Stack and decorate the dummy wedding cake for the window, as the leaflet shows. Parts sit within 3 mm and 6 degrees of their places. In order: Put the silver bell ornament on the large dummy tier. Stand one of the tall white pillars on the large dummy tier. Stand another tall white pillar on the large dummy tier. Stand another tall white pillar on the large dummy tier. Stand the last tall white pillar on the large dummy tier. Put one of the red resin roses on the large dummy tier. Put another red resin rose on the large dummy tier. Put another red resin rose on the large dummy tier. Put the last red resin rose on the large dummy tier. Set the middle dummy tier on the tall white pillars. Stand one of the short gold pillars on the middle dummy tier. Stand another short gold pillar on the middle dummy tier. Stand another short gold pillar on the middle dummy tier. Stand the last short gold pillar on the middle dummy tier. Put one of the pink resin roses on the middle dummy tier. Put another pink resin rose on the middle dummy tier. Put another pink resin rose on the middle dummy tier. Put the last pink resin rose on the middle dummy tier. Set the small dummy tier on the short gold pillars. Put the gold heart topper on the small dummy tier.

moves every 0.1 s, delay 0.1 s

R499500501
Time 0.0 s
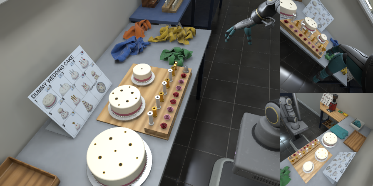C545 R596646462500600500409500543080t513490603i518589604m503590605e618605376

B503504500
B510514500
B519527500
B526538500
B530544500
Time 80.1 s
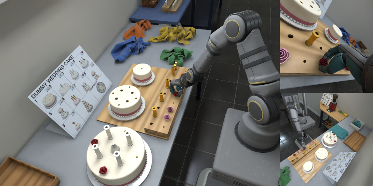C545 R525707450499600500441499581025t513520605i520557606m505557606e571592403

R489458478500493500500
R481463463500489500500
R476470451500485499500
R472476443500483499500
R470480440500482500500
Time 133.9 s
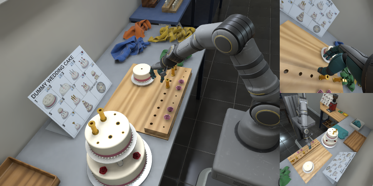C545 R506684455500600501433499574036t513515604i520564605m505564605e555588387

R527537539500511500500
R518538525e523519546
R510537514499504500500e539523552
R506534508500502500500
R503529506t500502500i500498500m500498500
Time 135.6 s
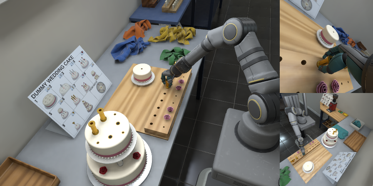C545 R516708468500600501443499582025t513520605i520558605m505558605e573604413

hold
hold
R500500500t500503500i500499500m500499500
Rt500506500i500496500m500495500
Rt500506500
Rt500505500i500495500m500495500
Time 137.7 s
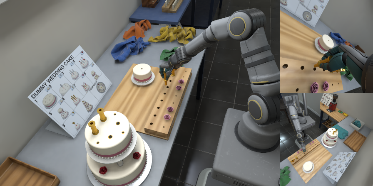C545 R511688460499600501437499578010t513528605i520550605m505552606e574590402

R471463442500483500500t500512496m500493497
R471464440499483499500t501514495i499495498m500492497
R470465440499482499500t501515495i499494498m500491497
R470465440499482500500
R470465440500482500500m499491496
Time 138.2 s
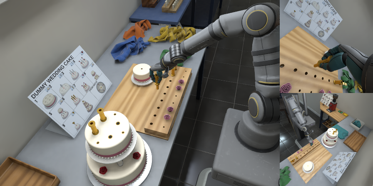C545 R499674437500600501420499561010t513529605i520550605m506552606e580584394

R471464440500482500500
R471464440500483500500e504494490
R471464441499483500500e502496493
R470464441499482500500e500501501
R470464441499482500500e497504506
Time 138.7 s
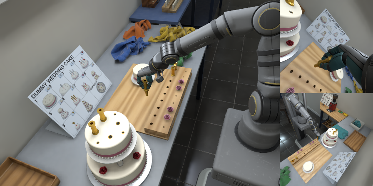C545 R488661416500600501409499542009t513529605i520550605m505552606e582581391

R470464441499482500500
R471464441500483500500
R471464441500483500500e482510512
R470466440500482500500e477511511
R470468440499482500500e471511507
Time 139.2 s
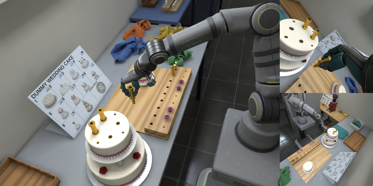C545 R474645390500600501401500516009t513529605i520550605m505552606e577584394

R469477438499481500500
R468486436500481500500
R468495437500482500500
R470502441500483500500
R476508452500486501500
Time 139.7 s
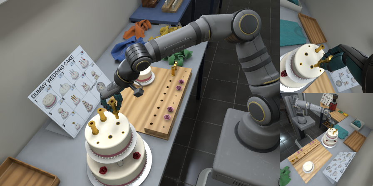C545 R460639366500600501400500491009t513529605i520550605m505552606e561589394

R482513464500489501500
R490515479t500514495
R495514489
R499510497
R500505499499499500500
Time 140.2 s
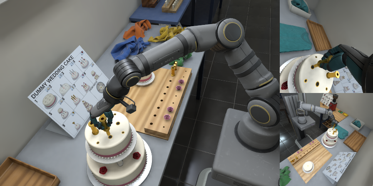C545 R455645356500600501402500482009t513529605i520550605m505552606e553593393

hold
R500500501
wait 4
R500499501
R500499502
hold
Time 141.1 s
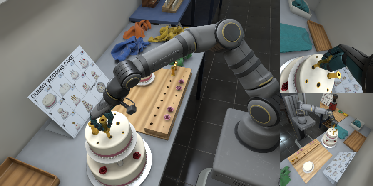C545 R455645356500600500402500481009t513529605i520550605m505552606e553594393

hold
hold
R502503500501500501500
R504506500502500502500
R504510501
R503513501
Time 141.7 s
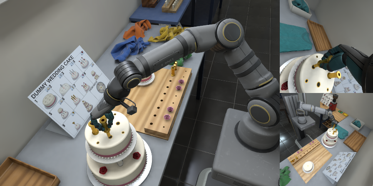C545 R456646356499600502402499481009t513529605i520550605m505552606e554593393

R501518501e499499498
R500523500
R500523500t499514496m500491496
R501520500
R500513501
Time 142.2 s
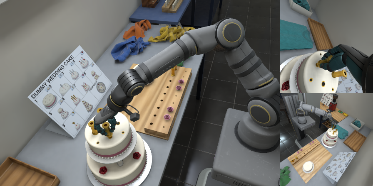C545 R456654356498600502402499481010t513528605i520549605m505552606e553593393

hold
R500502501
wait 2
Rt500508498i499497499m500495498
R500500501t501500500i500499500m500499500
Rt500499500i500501500m500501500
Rt500499500i500502500m500502500
Rt500498500i500503500m500502500
